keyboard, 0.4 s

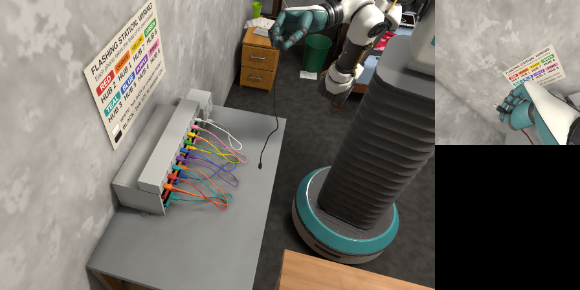R 146 404 655, -49 29 -83, -87 -4 50, 5, tips 17 33 125, 22 55 125, 4 50 121, -10 40 66, -21 39 59. Base. Camera 1768, 0 76 65, 100 0 0

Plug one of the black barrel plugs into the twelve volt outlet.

> x5
